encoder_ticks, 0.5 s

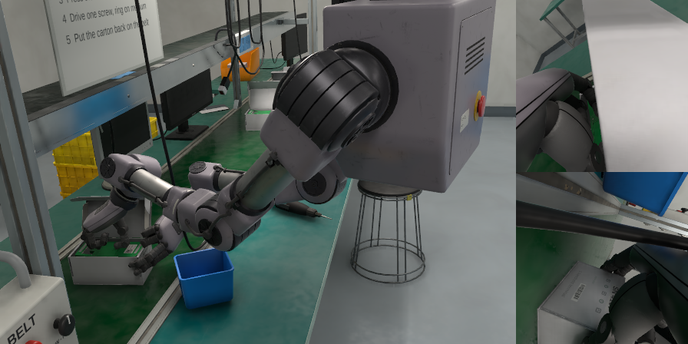R joints 30 -13 60 60 -72 -159, 613 63 51, 72 57 -39, -62 78 0, 94, tips 15 -7 124, 26 105 125, 5 98 125, -12 42 57, -28 39 52. L joints 38 -13 63 144 74 -137, 670 106 71, 0 1 -100, -80 -59 -1, 18, tips 15 -24 108, 23 -69 110, 5 -43 74, -11 -40 66, -27 -38 59. Torso joints 433. Base. Camera -237 796 660, 52 -77 -36, -84 -54 -6
2389,1902,2725,2728,1225,235,94,15,-7,124,26,105,125,5,98,125,-12,42,57,-28,39,52,2482,1903,2762,3687,2889,492,18,15,-24,108,23,-69,110,5,-43,74,-11,-40,66,-27,-38,59,433,0,0,2048

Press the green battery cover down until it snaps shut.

2389,1901,2726,2726,1226,236,79,14,-1,125,26,100,126,5,93,125,-12,42,57,-27,39,52,2491,1902,2729,3690,2870,510,11,15,-28,108,23,-63,110,5,-43,74,-11,-40,66,-27,-38,59,433,0,0,2048
